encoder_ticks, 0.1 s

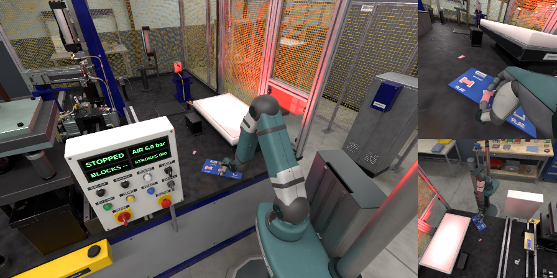R joints 71 32 138 -37 43, 248 -434 32, 48 -13 -87, -23 -97 2, 17, tips 17 24 106, 17 68 108, 6 44 70. Torso joints 646. Base. Camera 357 414 871, -5 -81 -58, -100 7 -1
2853,2418,3615,1625,2534,17,17,24,106,17,68,108,6,44,70,646,0,0,2048

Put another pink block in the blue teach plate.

2919,2399,3660,1620,2532,16,17,25,106,17,66,107,6,44,70,646,0,0,2048
